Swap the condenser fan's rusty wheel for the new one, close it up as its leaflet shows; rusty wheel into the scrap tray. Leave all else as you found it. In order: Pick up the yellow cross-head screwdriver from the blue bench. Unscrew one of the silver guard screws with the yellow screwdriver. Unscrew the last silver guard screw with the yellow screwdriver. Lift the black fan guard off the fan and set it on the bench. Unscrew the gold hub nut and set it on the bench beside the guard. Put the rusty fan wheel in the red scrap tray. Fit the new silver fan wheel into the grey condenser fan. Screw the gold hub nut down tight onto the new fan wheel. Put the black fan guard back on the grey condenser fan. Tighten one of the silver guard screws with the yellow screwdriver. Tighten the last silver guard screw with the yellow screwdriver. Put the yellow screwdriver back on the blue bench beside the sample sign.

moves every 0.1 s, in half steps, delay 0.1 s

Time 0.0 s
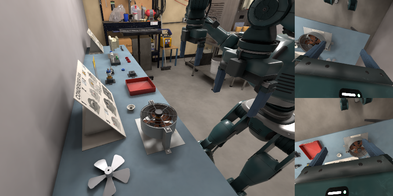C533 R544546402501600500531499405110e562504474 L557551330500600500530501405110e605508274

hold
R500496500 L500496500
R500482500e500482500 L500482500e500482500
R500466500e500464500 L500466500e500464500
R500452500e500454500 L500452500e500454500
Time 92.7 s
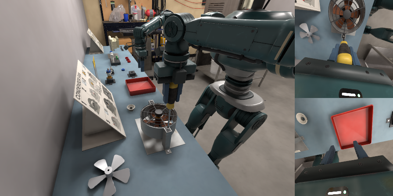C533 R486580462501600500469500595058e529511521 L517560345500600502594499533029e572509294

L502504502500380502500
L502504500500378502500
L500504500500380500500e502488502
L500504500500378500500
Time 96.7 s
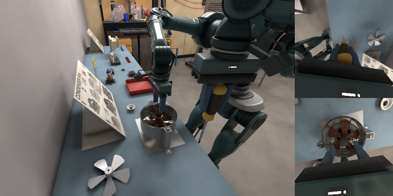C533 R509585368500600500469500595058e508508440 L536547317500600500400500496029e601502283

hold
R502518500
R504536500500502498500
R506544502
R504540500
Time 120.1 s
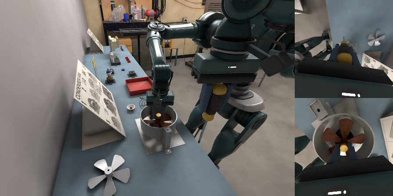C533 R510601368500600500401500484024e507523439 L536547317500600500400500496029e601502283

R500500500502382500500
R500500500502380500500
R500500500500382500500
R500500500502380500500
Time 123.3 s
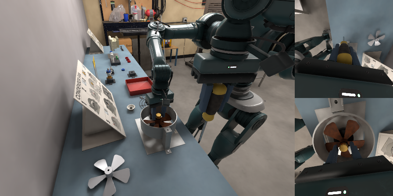C533 R510601368500600500404500471037e507522439 L536547317500600500400500496029e601503283

R500498500498622502500
R500500500498620502500
R502500500500622500500
R500500500500622500500e504486492
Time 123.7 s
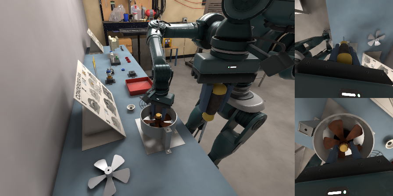C533 R510601368500600500417500555037e507520439 L536547317500600500400500496029e601503283

R500500500500622500500
R500500500498624502500
R500500500498622500500
R500500500500606500500
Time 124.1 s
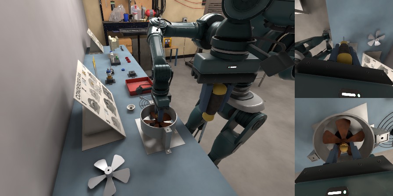C533 R510601368500600500490500599037e508518438 L536547317500600500400500496029e601503283

R500500500500586500463
R500500500500552500500
R500500500
hold
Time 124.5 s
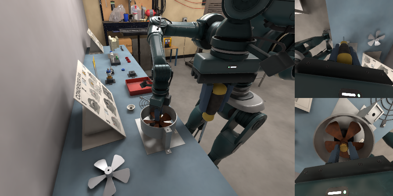C533 R510601368500600500541500591025e508517437 L536547317500600500400500496029e601503283

R500500500500500500500
hold
R500500500500492500500
R500500500500452500500
R500500500500410500500
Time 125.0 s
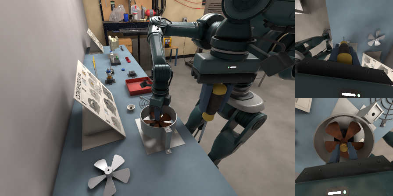C533 R510601368500600500539500592024e508517437 L536547317500600500400500496029e601503283

R500500500500386500500
R500500500502382500500
R500500500502382500500
R500500500502384500500
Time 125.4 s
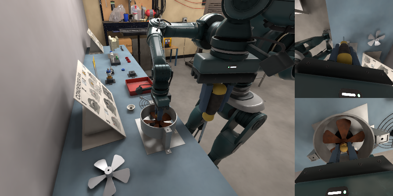C533 R510601368500600500467500594024e508519438 L536547317500600500400500496029e601503283

R500500500502382500500e500502500
R500500502502382500500
R500500502502380500500
R500500502502382500500
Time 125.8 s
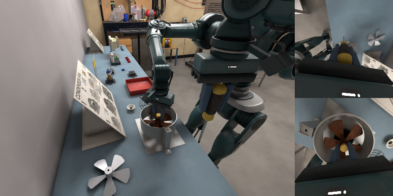C533 R510601368500600500407500538024e507520439 L536547317500600500400500496029e601503283

R500500502502380500500
R500500500502382500500
R500500502502382500500
R500500502502380500500
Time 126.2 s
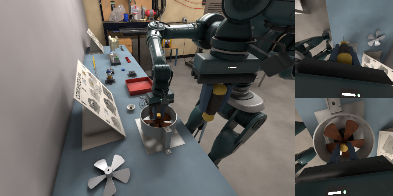C533 R510600368500600500410500456024e507522439 L536547317500600500400500496029e601503283

R500498502502382500500
R500498502502382500500
R500498500502384500500
R500498500502384500500
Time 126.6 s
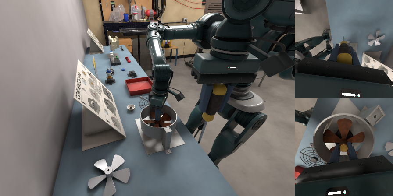C533 R510600368500600500476500403024e507523440 L536547317500600500400500496029e601503283

R500498500502382500500
R500498502502380500500e502496498
R498498502502382500500
R498498502502388500500
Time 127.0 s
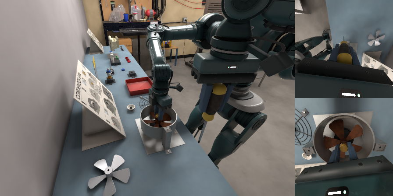C533 R510600368500600499556499417024e507524440 L535547317500600500400500496029e601503283

R500496500502430500500
R500494500502474500500
R500492500
R500492500
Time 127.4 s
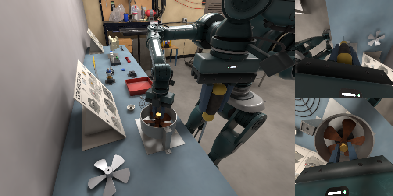C533 R510600368500600500590500457024e507524440 L536547317500600500400500496029e601503283

hold
hold
hold
R500472500498504500500
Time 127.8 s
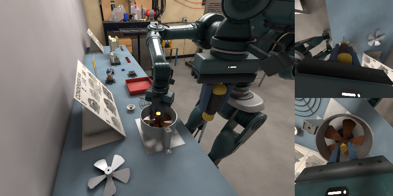C533 R510599368500600501590500457024e507523440 L536547317500600500400500496029e601503283

R500440500498516500500
R498410504500550500500
R496396508500586500500
R492388516500606500500
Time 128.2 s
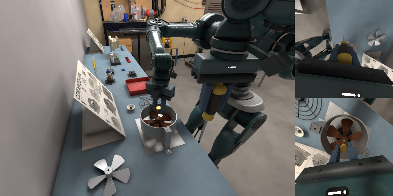C533 R510588368500600500582500443024e506518442 L536547317500600500400500496029e601503283

R489392524500608500500e507428528
R483394534500608500500
R477398545500610500500
R471408557500612500500
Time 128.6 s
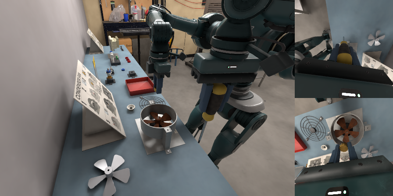C533 R507565373500600500519500402024e507503448 L536547317500600500400500496029e601503283

R465418567500610500500e513448564
R458434581500610500500e514456572
R452450591500610500500e516464580
R450474597500610500500e514478584
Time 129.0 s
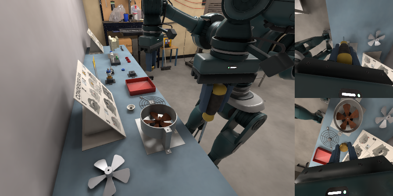C533 R500548387500600500443500418024e510493461 L536547317500600500400500496029e601503283

R448494599500610500500e514490582
R448520597500610500500e512502578
R452540593500608500500e512510570
R456558585500610502500e509516562
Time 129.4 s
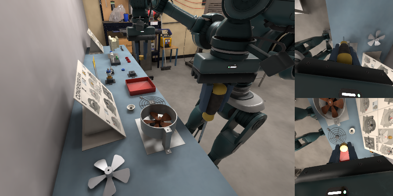C533 R489546407500600500401500484024e512490478 L536547317500600500400500496029e601503283

R460572577500612502500e507520552
R463584567500610500500e503524540
R469592559500610500500e499528530
R473598551500610502500e496530522
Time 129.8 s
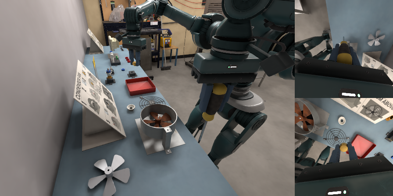C533 R480560423500600500420500559024e514494490 L536547317500600500400500496029e601503283

R479604542500610502500e490548520
R483608534500610500500e486560514
R485610526498610500500e486564510
R488612520500610502500e486558500
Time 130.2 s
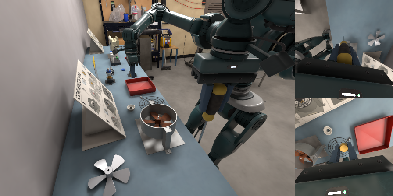C533 R475582432500600500486500599024e512504494 L536547317500600500400500496029e601503283

R492610514500608502500e488562498
R496612510500610502500e488566492
R496606506498602502500e488558484
R498586502498570502500
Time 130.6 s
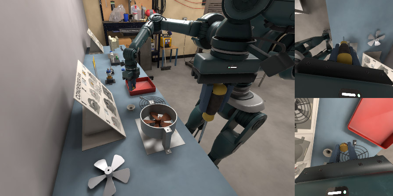C533 R473606436500600500561500579024e509517493 L536547317500600500400500496029e601503283

R500566500500536500500
R500540500500514500500
R500522500
R500512502
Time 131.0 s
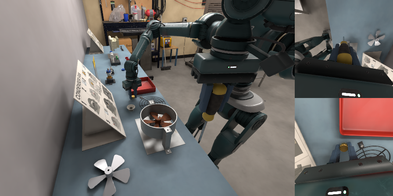C533 R473620436500600500584500554024e507525489 L536547317500600500400500496029e601503283

R500510500
R500506500
R500506500
hold
